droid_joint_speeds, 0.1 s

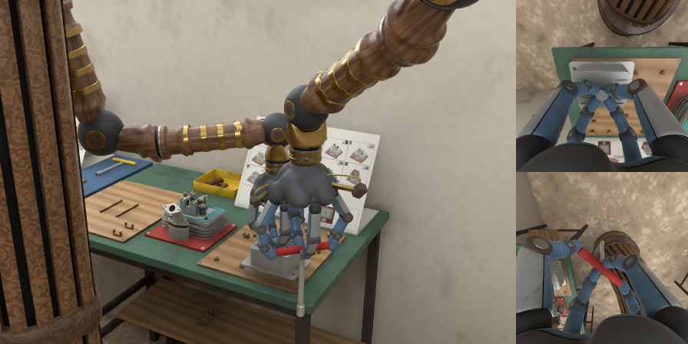R joints 74 91 -147 138 42 -56 -75, 314 -353 238, 0 0 -100, -91 42 0, 103, tips 0 -61 178, 14 0 178, 0 61 178, -13 0 178. L joints -25 9 -18 89 3 -97 18, 479 -101 103, 0 0 -100, -91 43 0, 19, tips 0 20 177, 20 0 177, 0 -19 177, -19 0 178. Torso joints 662. Base. Camera -441 -1088 807, 61 70 -36, 75 -66 0

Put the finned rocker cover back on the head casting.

[0.00, 0.00, 0.00, 0.00, 0.00, 0.00, 0.00, 0.55, 0.000, 0.000, 0.000, 0.000, 0.000, 0.000, 0.000, 0.000, 0.000, 0.000, 0.000, 0.000, 0.04, 0.00, -0.05, 0.00, 0.01, 0.00, 0.01, 0.98, 0.000, 0.000, 0.000, 0.000, 0.000, 0.000, 0.000, 0.000, 0.000, 0.000, 0.000, 0.000, -0.001, 0.000, 0.000, 0.00]
